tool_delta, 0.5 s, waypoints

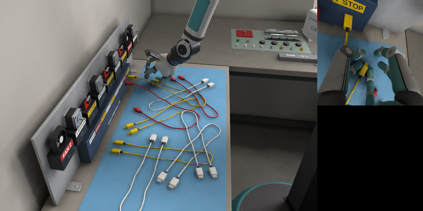R -34 660 1128, -56 72 42, 75 21 63, 41, tips 0 -29 146, 27 -9 147, 17 23 146, -16 23 146, -27 -9 146. Camera 688, -1 59 81, 100 1 0

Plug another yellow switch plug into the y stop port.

R483506483500500500501t500500500i500500500m500500500r500500500l499501501
